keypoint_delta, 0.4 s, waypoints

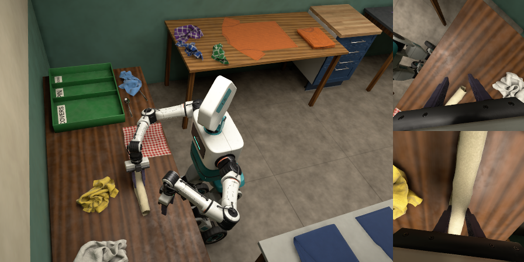R -134 1574 952, 12 94 -32, 94 -1 33, 39. L 32 1428 744, 0 100 0, -43 0 -90, 60. Base. Camera 1606, 9 74 66, 99 -12 0

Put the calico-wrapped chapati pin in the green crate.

R490392525503499504486499492 L500500500
